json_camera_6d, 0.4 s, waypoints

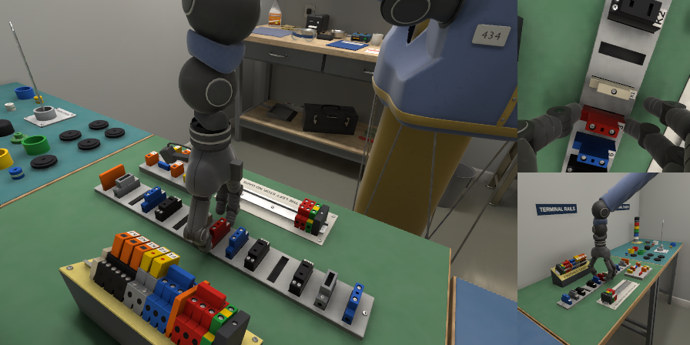R -81 101 527, -6 83 56, 31 -52 80, 61, tips 0 -38 177, 15 58 178, -15 34 178. Camera 418, 5 -83 -56
{"arm": {"position": [-0.081, 0.101, 0.527], "rotation": [-0.948, -0.219, 0.230, 0.313, -0.518, 0.796], "gripper": 0.061, "thumb": [0.000, -0.038, 0.177], "index": [0.015, 0.058, 0.178], "middle": [-0.015, 0.034, 0.178]}}

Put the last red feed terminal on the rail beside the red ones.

{"arm": {"position": [-0.056, 0.053, 0.508], "rotation": [-0.948, -0.219, 0.230, 0.313, -0.518, 0.796], "gripper": 0.046, "thumb": [0.000, -0.027, 0.174], "index": [0.015, 0.059, 0.178], "middle": [-0.015, 0.018, 0.174]}}
